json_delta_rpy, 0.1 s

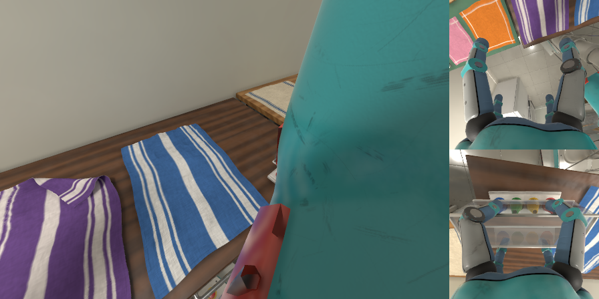R 79 -442 957, 0 0 -100, 90 44 0, 86, tips 0 -52 123, 51 0 123, 0 48 123, -48 0 123. L 405 260 1310, 0 0 -100, 0 -100 0, 126, tips 0 73 123, 73 0 123, 0 -73 123, -73 0 123. Base. Head -60 45. Camera 117 -70 1228, 36 -61 -71, -86 -51 0

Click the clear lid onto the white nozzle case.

{"right": {"position": {"x": -0.6, "y": 1.2, "z": -5.8}, "grip": 0.57}}
